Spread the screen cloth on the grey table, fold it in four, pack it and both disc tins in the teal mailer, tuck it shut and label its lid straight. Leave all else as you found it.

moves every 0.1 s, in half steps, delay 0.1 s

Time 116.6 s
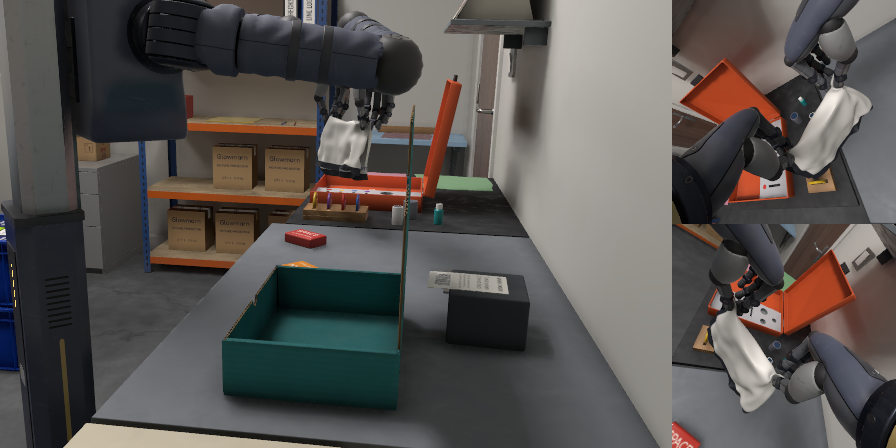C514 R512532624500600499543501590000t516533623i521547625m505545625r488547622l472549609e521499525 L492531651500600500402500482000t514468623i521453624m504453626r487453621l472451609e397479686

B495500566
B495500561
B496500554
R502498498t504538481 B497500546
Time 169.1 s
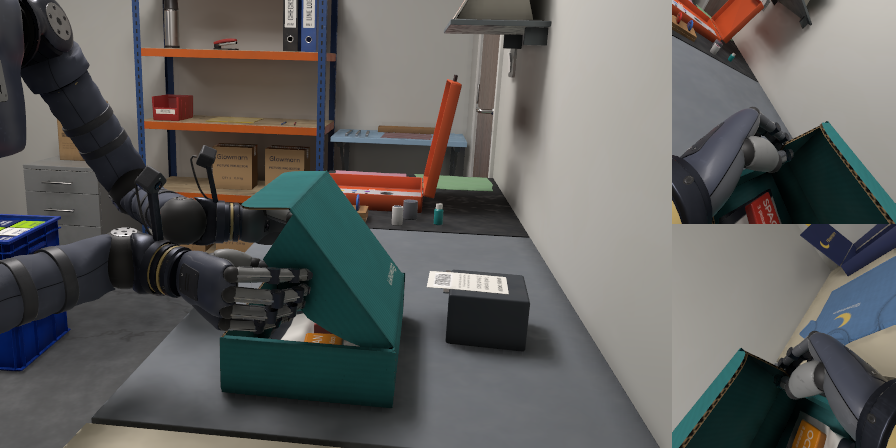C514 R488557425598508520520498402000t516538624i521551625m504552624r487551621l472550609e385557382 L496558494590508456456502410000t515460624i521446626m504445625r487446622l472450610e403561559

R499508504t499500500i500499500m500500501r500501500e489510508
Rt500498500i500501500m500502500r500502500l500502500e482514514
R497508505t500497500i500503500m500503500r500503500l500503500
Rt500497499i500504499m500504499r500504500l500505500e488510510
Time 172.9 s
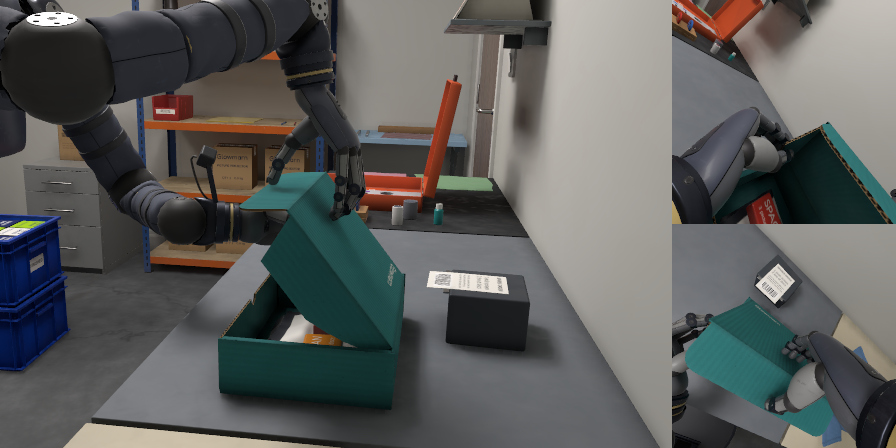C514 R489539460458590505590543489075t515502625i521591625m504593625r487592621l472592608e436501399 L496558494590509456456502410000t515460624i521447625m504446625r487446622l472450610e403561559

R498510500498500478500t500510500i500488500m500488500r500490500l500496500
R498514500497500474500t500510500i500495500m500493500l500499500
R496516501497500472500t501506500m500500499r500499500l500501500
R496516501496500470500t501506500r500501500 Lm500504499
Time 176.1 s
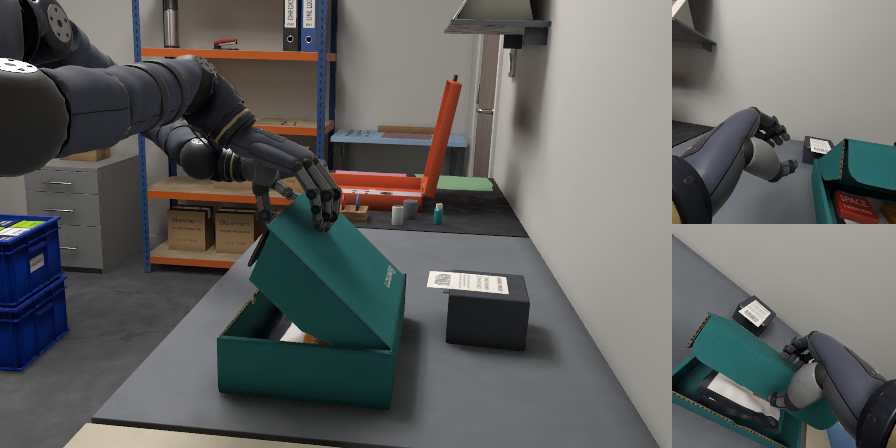C514 R486550461519598498597481488055t515511625i521580625m504584625r487579621l473580609e430511387 L488550519559551438421554470030t515476625i521431626m504431626r488430621l473429610e394525603

R484528501498500480500r500496500l500496500 L511490516545534500500
R484528501498500480500 L512490518547532499500
R487528498499502482500i500495499 L509492517545532500500
R489526498499502486500r500499500 L508492513536526499500
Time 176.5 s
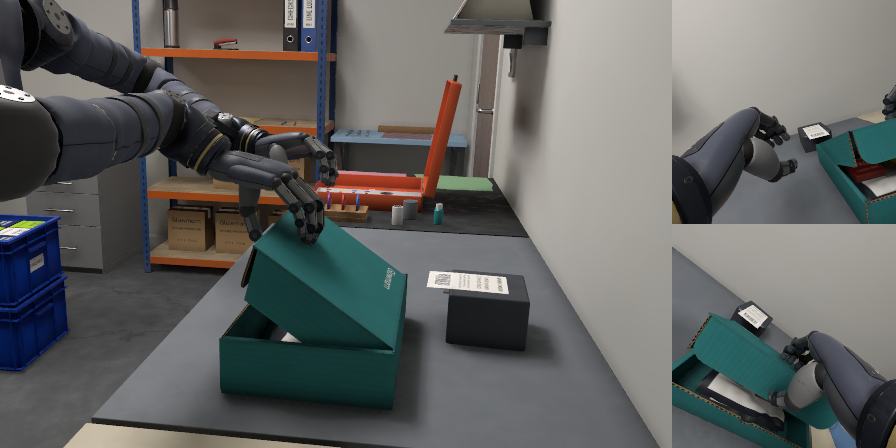C514 R482556461535594496593465488052t515512625i521579626m504580625r487576621l473577609e427518386 L490548523543574448420557515030t515476625i521431626m504431626r488430621l473429610e397507609

R492520500498500488500 L506492509528520499500
R494518499498500490500 L505496507524518500500
R496518499498500490500 L505494507522516500500
R496518499498500490500e498506500 L505494505520516500500e514468499
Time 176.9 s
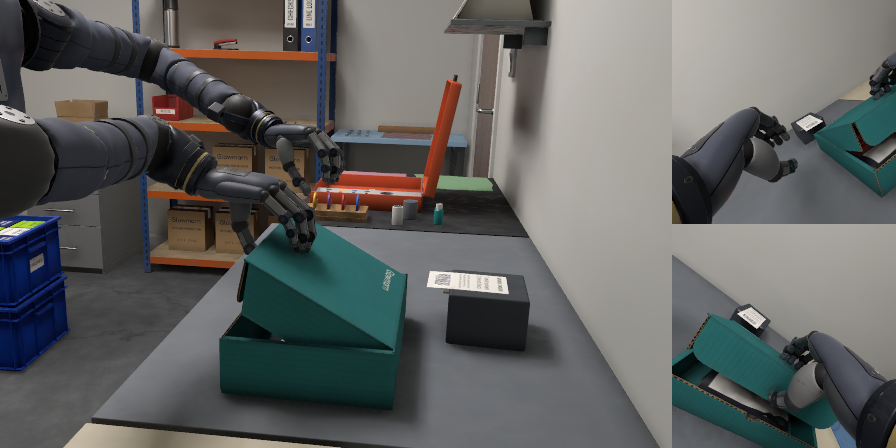C514 R481560462542590495590457489052t515512625i521578625m504579625r487576621l473576609e426521386 L491547525537583457424553537030t515476625i521431626m504431626r488430621l473429610e400498609

R496518499498500490500 L505496505520514500500
R496516499500502490500 L505498505520514498500
R495520497500502490500 L505496505520514498500
R493526497497500486500e496510499 L503496506520514500500e517460493
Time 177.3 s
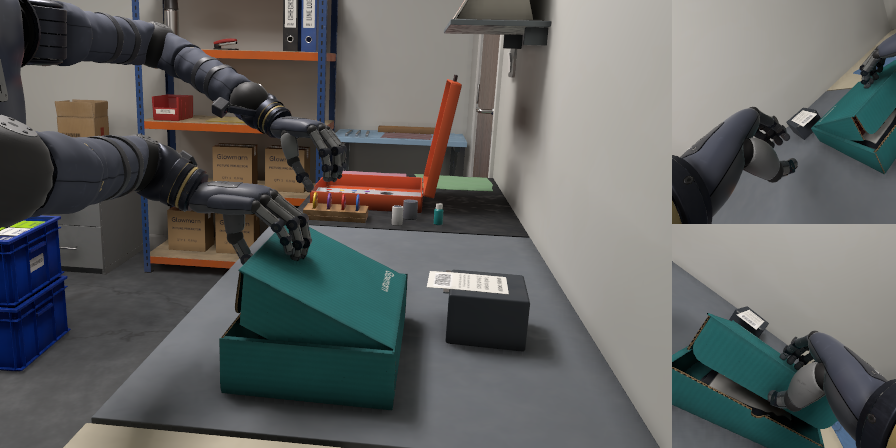C514 R479563462549587494586451489052t515512625i521578625m504579625r487576622l473576609e425523387 L491547527533588466429547553030t515476625i521431626m504431626r488430621l473429610e404490608

R494530499497500482500e493520507 L503496506518512501500
R494532499499500482500t501508499i500495500m500498500l500498500
R494528499499500484500 L500500500502502500500
R498516500 L500502500
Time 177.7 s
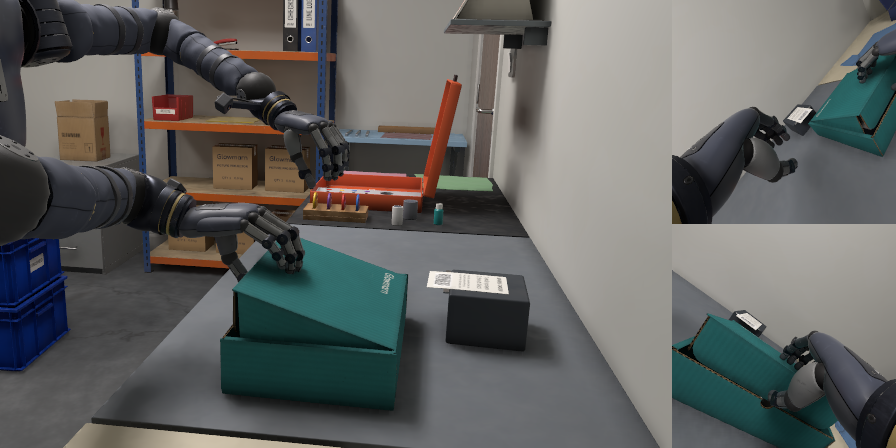C514 R478569462560580493579440491051t515513624i521579625m504579625r487576622l473575609e423528388 L492546528532591472433542560030t515476625i521431626m504431626r488430621l473429610e406486607

R500506500
hold
hold
R500502498502500510500t500505500i500496500
R498500498502500520500t500501500i500499500m500499500r500499500
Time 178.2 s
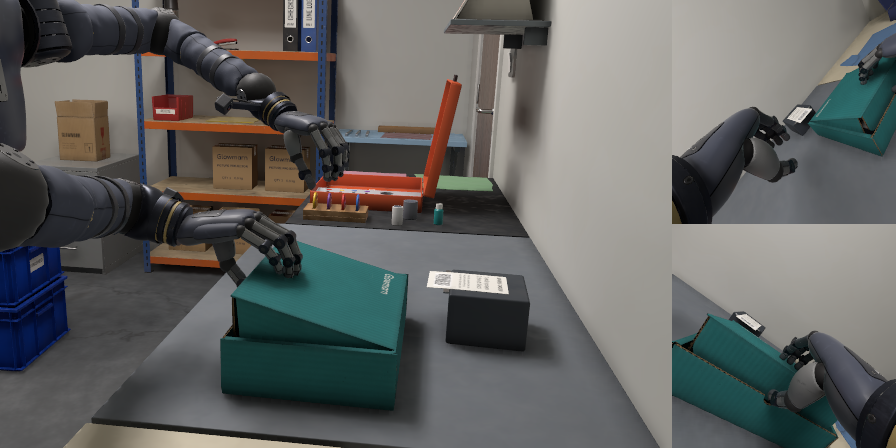C514 R478569462560580493579440490051t515513624i521579625m504579626r487576622l473575609e423528388 L492546528532591472433542560030t515476625i521431626m504431626r488430621l473429610e406486607

R498496498503502528500t500499500i500501500m500501500r500501500l500501500
R496494499504502532500t500498500i500502500m500502500r500503500l500503500e509480494
R494496499502500534500t500498500
R494496499503500536500
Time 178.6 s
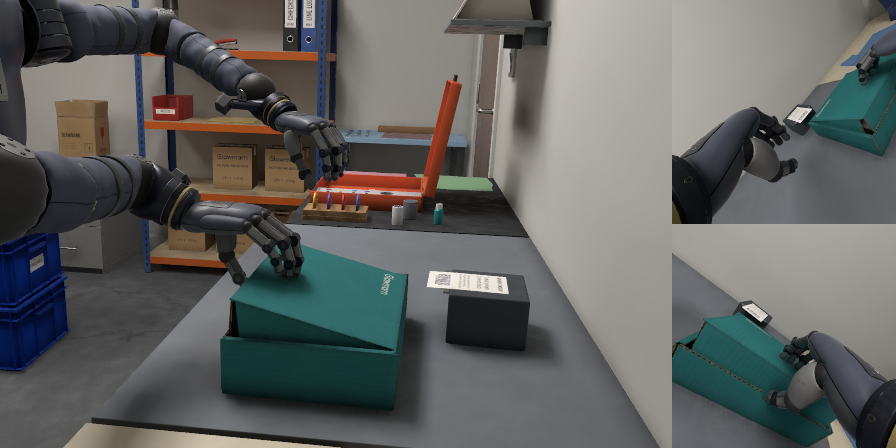C514 R476568462541591495590458489057t515511624i521582626m504583626r487578622l473577609e425524387 L492546528532591472433542560030t515476625i521431626m504431626r488430621l473429610e406486607

R496496501505500536500
R494502501504500534500m500496500
R492510501503500528500i500498500
R492518501502500522500i500499500m500495499
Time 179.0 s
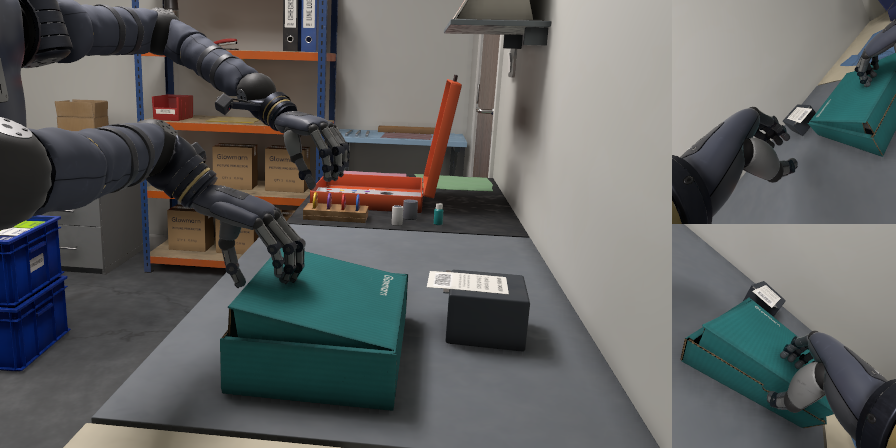C514 R475568462519598497597480488058t515510624i521582626m504585626r487579622l473577609e425522386 L492546528532591472433542560030t515476625i521431626m504431626r488430621l473429610e406486607

R492524501503500514500e500500500
R496526499m500495499
R498526498
R498526498
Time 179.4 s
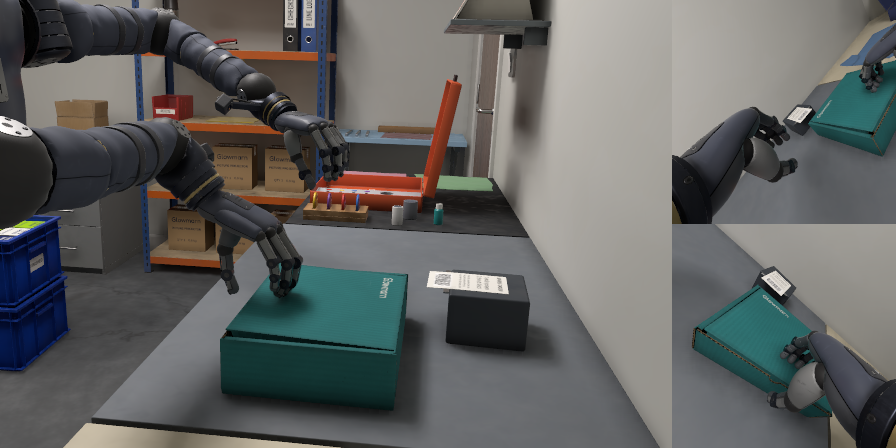C514 R473573462509600499599491488056t515510624i521582626m504581625r487579622l473577609e425523387 L492546528532591472433542560030t515476625i521431626m504431626r488430621l473429610e406486607

hold
R498512498m500500501
Rm500500501
hold
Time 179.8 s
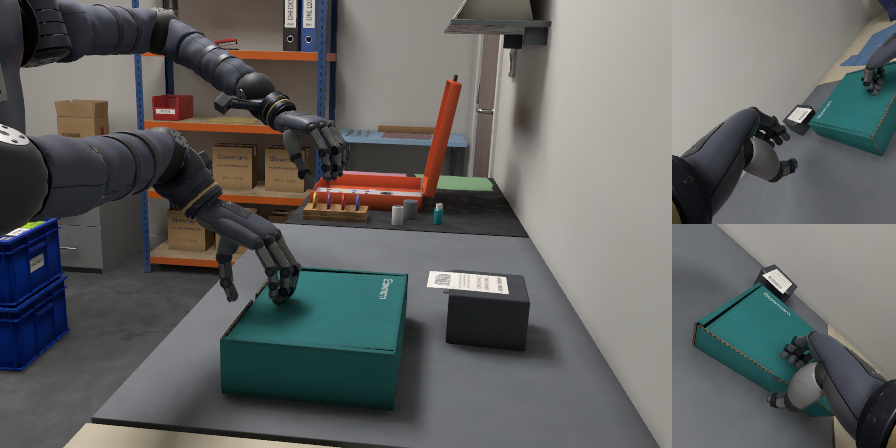C514 R473575462510599499599490488056t515510624i521582626m504580625r487579622l473577609e424524387 L492546528532591472433543560030t515476625i521431626m504431626r488430621l473429610e406486607

R498512498m500501501
R484512501i499498500
R468510504m500501502
R460510505
R458510506
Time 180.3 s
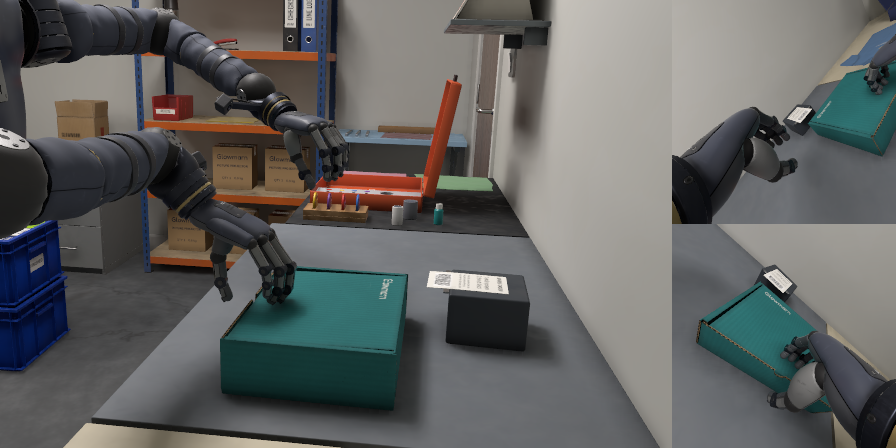C514 R469575463511599499599489488059t515510624i520581626m503588626r487579622l473577609e424525387 L492546528532591472433542560030t515476625i521431626m504431626r488430621l473429610e406486607

R456512506i501500500m501491500
R458510506m501489499e496506503
R460504505i501501500m501489499
R466492504m500488499
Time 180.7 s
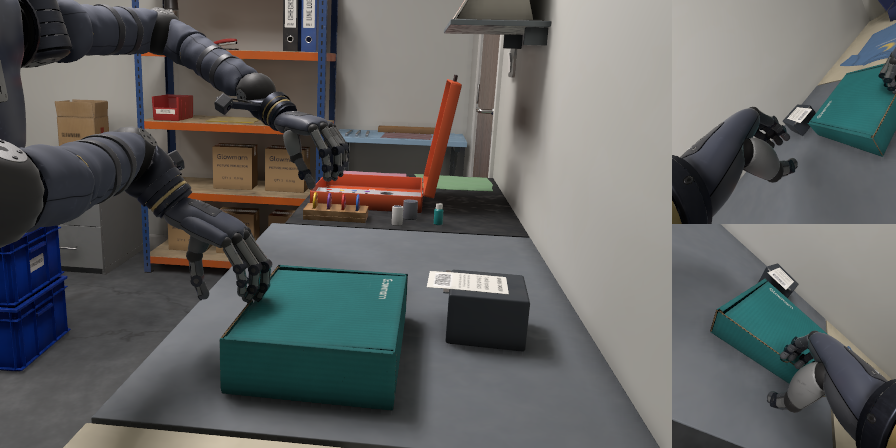C514 R461575464511599499599489488060t515510624i521582626m504588626r487579622l473577609e423527387 L492546528532591472433542560030t515476625i521431626m504431626r488430621l473429610e406486607

R485464497501494504500
R507438484501486504500
R528444466499468504500t500501500m500502500r500504500l500506500
R542464451497450505500m500505500e478434415
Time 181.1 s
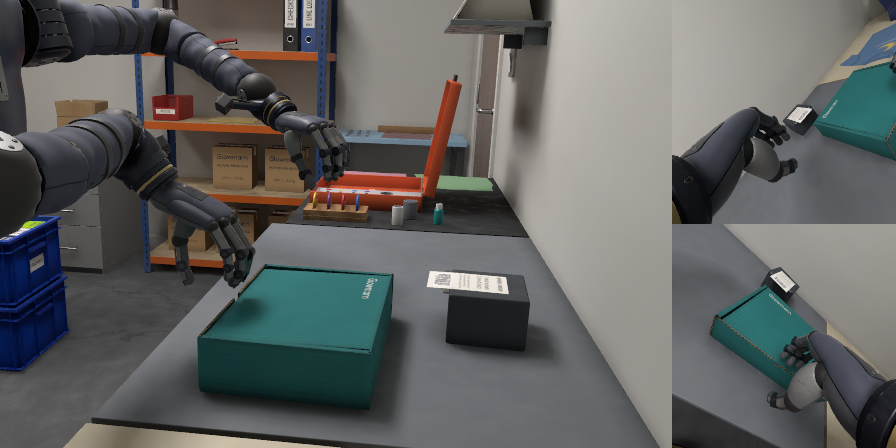C514 R458568463508600499599492493054t515510624i521582626m504576625r487579622l473577609e423523384 L492546528532591472433542560030t515476625i521431626m504431626r488430621l473429610e406486607

R550472442499444504500m500505500l500505500
R552472439499442506500t500501500m500503500
R552472439499440504500
R552474441499442504500
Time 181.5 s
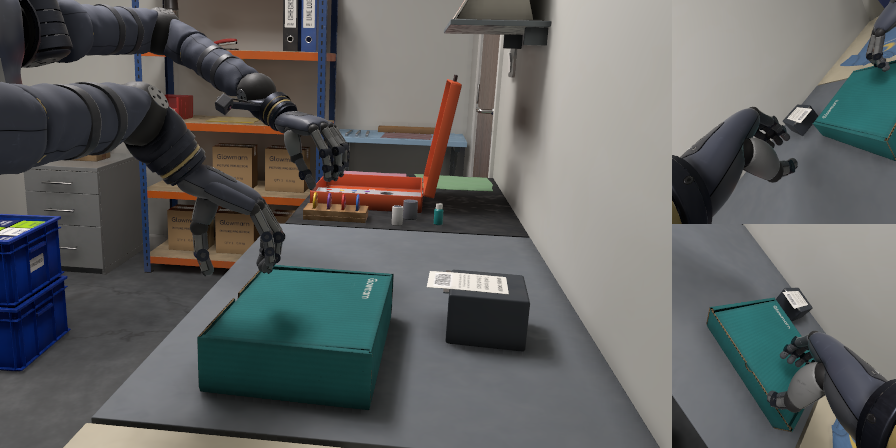C514 R468561451504600500594496533055t515511624i521582626m504581625r487583622l473584609e417510366 L492546528532591472433542560030t515476625i521431626m504431626r488430621l473429610e406486607

R551476444499446504500
R545478449501452504500
R535482459500462502500
R525486473500472500500
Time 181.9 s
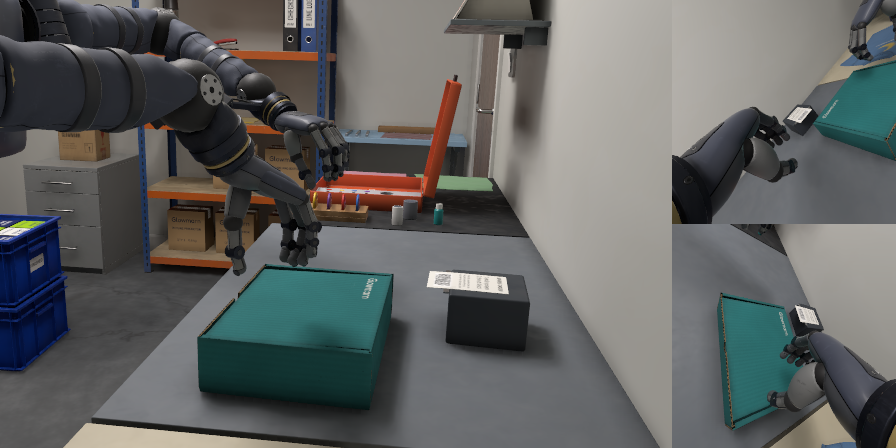C514 R478556439500600500573500568055t515511624i521582626m504582625r487583622l473584610e412500359 L492546528532591472433542560030t515476625i521431626m504431626r488430621l473429610e406486607

R512492488500486500500
hold
R500502500
hold
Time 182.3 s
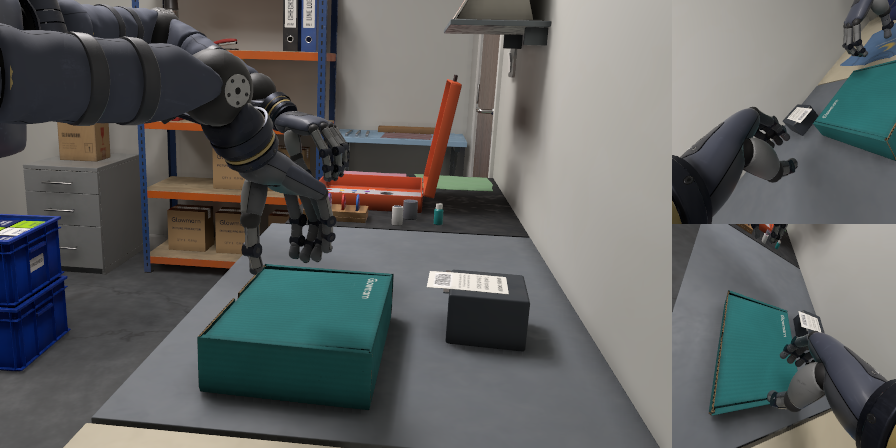C514 R482554435500600500564500577055t515511624i521582626m504582625r487583622l473584610e412500359 L492546528532591472433542560030t515476625i521431626m504431626r488430621l473429610e406486607

hold
Lt500504500i500494501m500504498r500501500
Lt499515502i498483502m501517486r500511495l501505498
Lt500527500i496472500m501524469r501528475l504522489
Lt500530498i495471497m502520460r502527459l506532470
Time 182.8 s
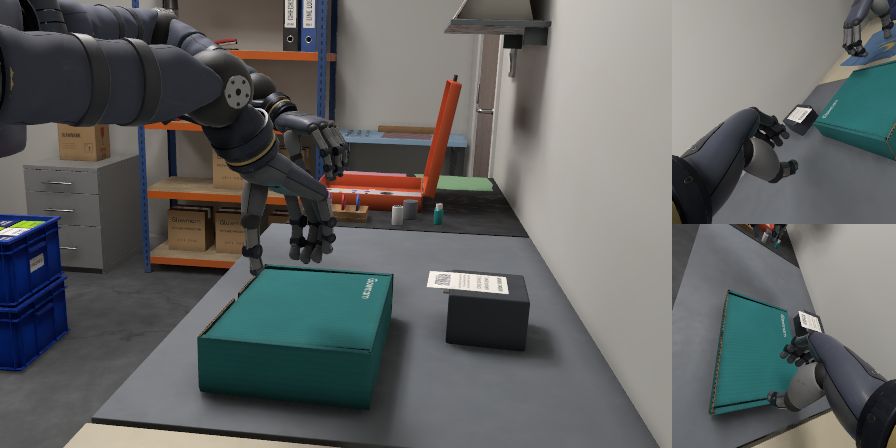C514 R482554435500600500564500577055t515511624i521582626m504582625r487583622l473584610e412500359 L492546528532591472433542560040t515485626i520419628m505443616r488438618l474433608e406486607

Lt500522497m501507469r501515456l505525458
Lm501500482r500502474l501509464
Lt500504499m500500492r500499488l500500482
Lm500501496r501500495l500498495
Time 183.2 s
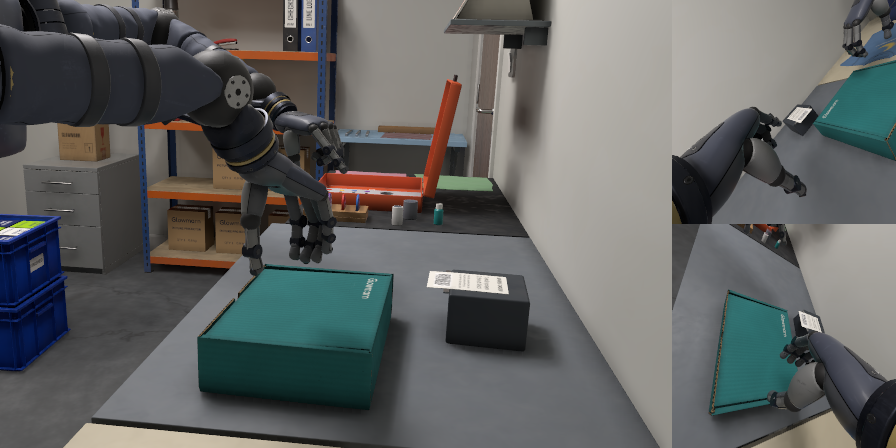C514 R482554435500600500564500577055t515511624i521582626m504582625r487583622l473584610e412500359 L492546528532591472433542560071t515511623i516395624m506456579r489460571l479463566e406486607

R502500502500502502500 Lt500492501i499504501r501500497l501499498
R516504511499516506500e519490517 Lt500488501i499511501
R535508522496532511500 Lt500487501i500512501l500500499
R549514532492544514500 Lt500488500i500513500
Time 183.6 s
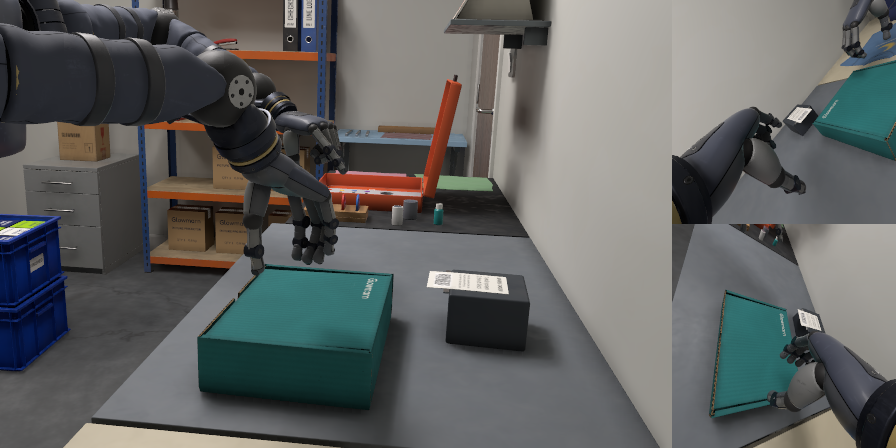C514 R483554436498600500568502573055t515511624i521582626m504582625r487583622l473584610e414499361 L492546528532591472433542560061t515505624i515400625m506457575r490460566l479461560e406486607

R558518538493554516500 Lt500487500i500512500
R560518540493556518500 Lt500488500i500513500
R560516538493556518500 Lt500488500i500513500
R560516536493558518500 Lt500490500i500512500
